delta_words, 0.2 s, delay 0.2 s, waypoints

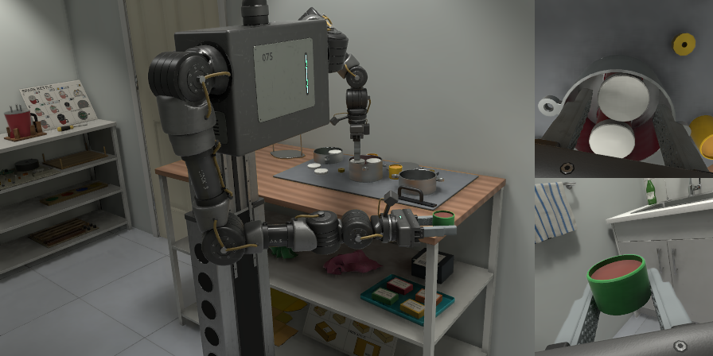R 382 506 1091, 100 0 -6, -6 0 -100, 45. L 297 540 1832, 0 100 0, 19 0 98, 61. Base. Camera 1438, -2 32 95, 100 7 0

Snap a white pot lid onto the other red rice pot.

R right 1 tipaway 1 close 5 L up 12 near 1 tipaway 0 B500500500
